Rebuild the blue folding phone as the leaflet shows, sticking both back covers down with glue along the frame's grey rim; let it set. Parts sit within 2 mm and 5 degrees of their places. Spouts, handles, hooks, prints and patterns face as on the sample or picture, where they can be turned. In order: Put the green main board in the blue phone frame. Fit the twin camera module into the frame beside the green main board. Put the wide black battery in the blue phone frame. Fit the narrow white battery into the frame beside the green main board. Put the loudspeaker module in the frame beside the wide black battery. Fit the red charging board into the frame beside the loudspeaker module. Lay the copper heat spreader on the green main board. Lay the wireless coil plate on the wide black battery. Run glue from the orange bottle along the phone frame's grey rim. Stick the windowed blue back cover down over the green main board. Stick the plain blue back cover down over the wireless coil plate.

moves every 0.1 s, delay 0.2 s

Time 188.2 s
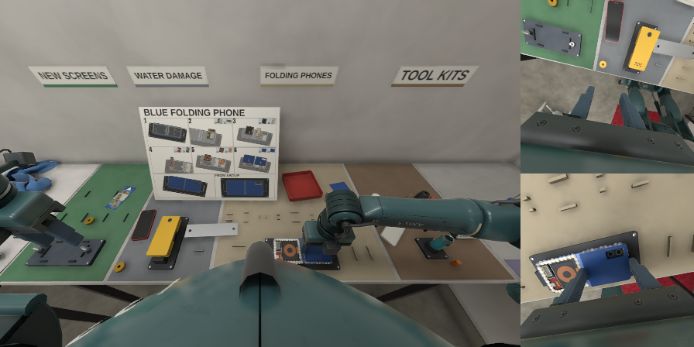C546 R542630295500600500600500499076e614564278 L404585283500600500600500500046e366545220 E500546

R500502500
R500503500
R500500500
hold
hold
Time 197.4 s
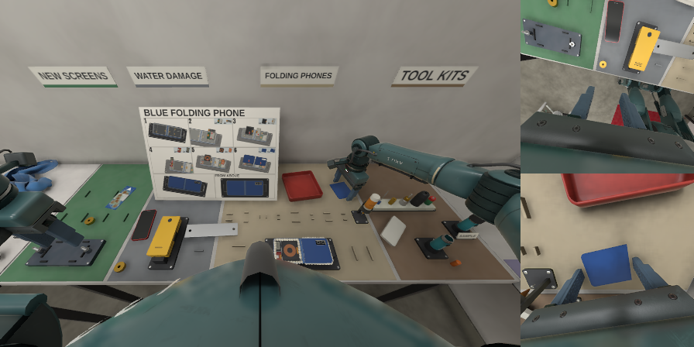C546 R584639357501600500478500598087e605560289 L404585283500600500600500500046e366545220 E500546

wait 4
R500503500
R500505500
R500506500
hold
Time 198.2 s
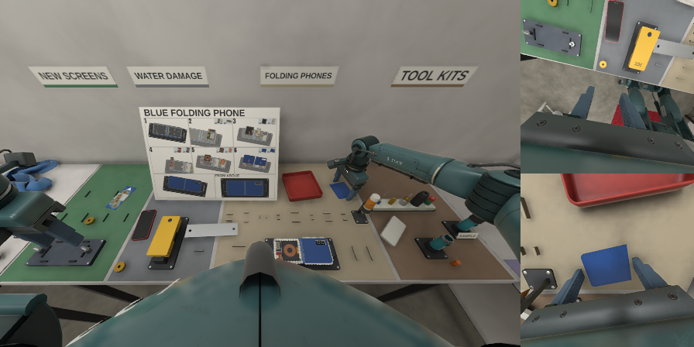C546 R584639357501600500478500598087e605560289 L404585284500600500600500500046e366545220 E500546

hold
R500506499500500499482
hold
R500506499500500500500
hold
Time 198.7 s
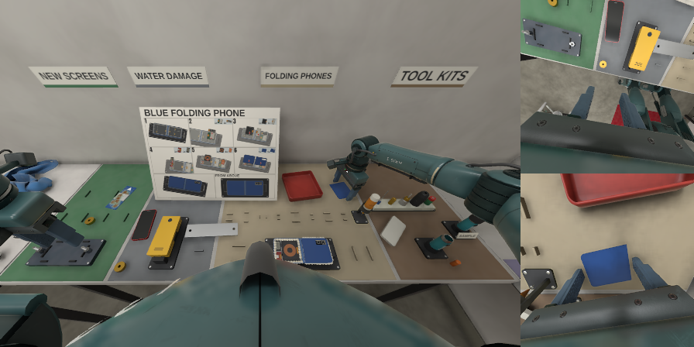C546 R584639357501600500478500598082e605560290 L404585284500600500600500500046e366545220 E500546

hold
hold
hold
R501506499500500500490
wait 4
R501500499
R501492499
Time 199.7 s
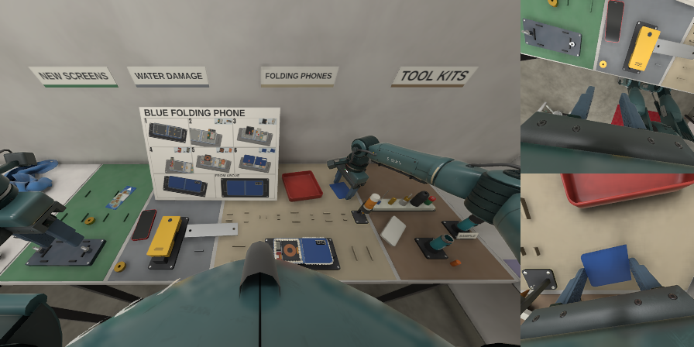C546 R584639357500600500478500598076e605560289 L404585284500600500600500500046e366545220 E500546

R500479500
R497468499500501500500
R488464489500509500500
R478466478500518500500
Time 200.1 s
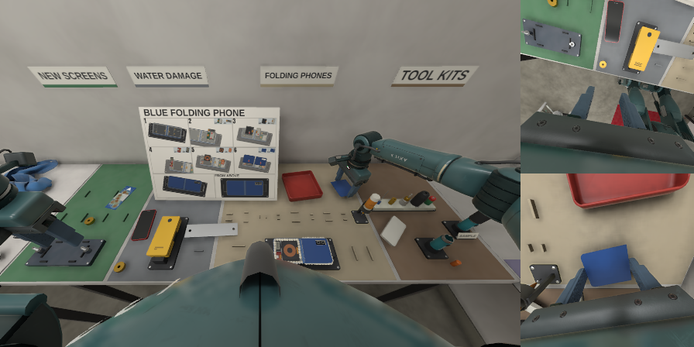C546 R584633356501600500478500598076e606558288 L404585283500600500600500500046e366545220 E500546

R472476471500524500500
R468487467499527500500
R466495466499528500500
R466499467500528500500
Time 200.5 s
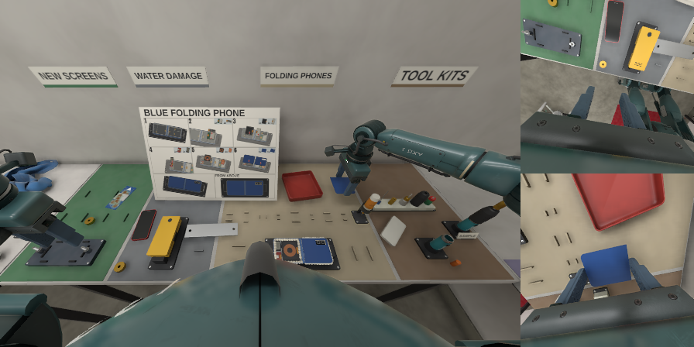C546 R574621347501600501506499600076e612553285 L404585284500600500600500500046e366545220 E500546

R467500467500528501500
R467500466500528501500
R466501466499529501500
R465501467499529500500
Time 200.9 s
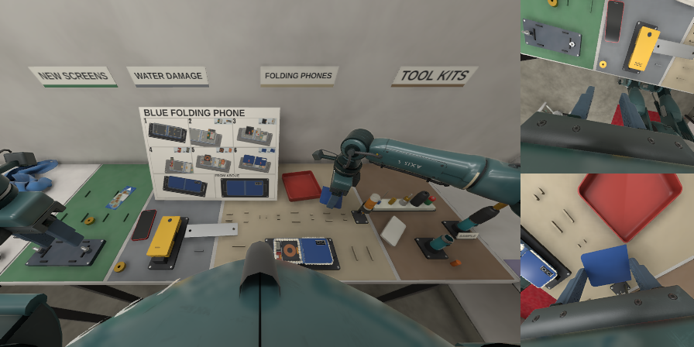C546 R560620333501600501545499589076e614554283 L404585283500600500600500500046e366545220 E500546

R466501466500528500500
R467500466500528500500e490507508
R467500466500529500500
R466501467500529500500
